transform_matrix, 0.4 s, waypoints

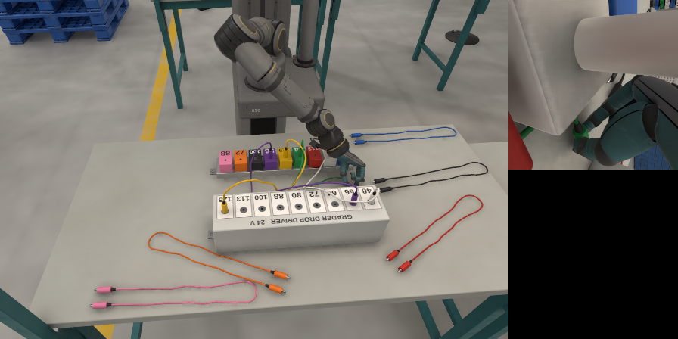R 472 217 12, 60 -4 -80, -7 99 -10, 3, tips 11 26 104, 13 46 105, 5 36 57. Base. Camera 1087 -103 748, -69 4 -72, 7 100 -1
matrix: -0.799 -0.074 0.597 0.472 -0.119 0.992 -0.036 0.217 -0.590 -0.099 -0.801 0.012; gripper: 0.003; thumb: 0.011 0.026 0.104; index: 0.013 0.046 0.105; middle: 0.005 0.036 0.057
base: 0.000 0.000 0.000

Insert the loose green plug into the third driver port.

matrix: -0.803 -0.069 0.592 0.474 -0.120 0.992 -0.048 0.214 -0.584 -0.110 -0.805 0.022; gripper: 0.000; thumb: 0.014 0.043 0.099; index: 0.016 0.029 0.098; middle: 0.005 0.037 0.054
